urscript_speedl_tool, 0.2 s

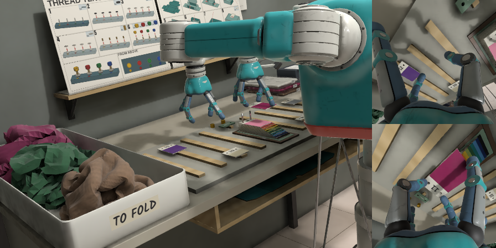R 167 350 1397, 1 100 1, -76 1 -65, 42, tips 0 -26 123, 78 0 121, 0 29 123, -75 0 121. L 0 363 1340, 0 100 1, 77 -1 64, 57, tips 0 35 123, 96 0 109, 0 -35 123, -95 0 110. Base. Camera 456, -4 27 96, 99 13 0

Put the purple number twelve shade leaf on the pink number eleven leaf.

speedl(in_tool([-0.030, 0.108, 0.026, 0.00, 0.00, 0.00]), a=5) # right
rq_move(201) # right
set_thumb([0.000, 0.000, 0.000]) # right
set_index([0.000, 0.000, 0.000]) # right
set_middle([0.000, 0.000, 0.000]) # right
set_ring([0.000, 0.000, 0.000]) # right
speedl(in_tool([0.083, -0.218, 0.037, 0.00, 0.00, 0.00]), a=5) # left
rq_move(138) # left
set_thumb([0.000, 0.000, 0.000]) # left
set_index([0.000, 0.000, 0.000]) # left
set_middle([0.000, 0.000, 0.000]) # left
set_ring([0.000, 0.000, 0.000]) # left
set_base([0.000, 0.000, 0.00])
